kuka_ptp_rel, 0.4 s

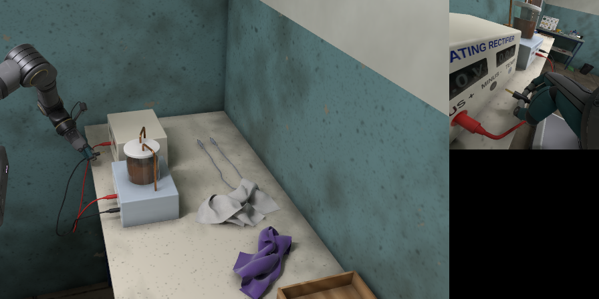R joints -25 64 38 93 99 -84 21, 418 249 26, 52 2 -85, 4 -100 0, 2, tips 15 28 91, 16 48 92, 5 38 53. Torso joints 582. Base. Camera 374 -1133 836, 28 82 -50, 95 -31 4

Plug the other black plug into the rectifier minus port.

PTP_REL {A1 1.98, A2 2.28, A3 1.75, A4 -7.42, A5 4.87, A6 -1.45, A7 -9.35}
GRIP(0.2)
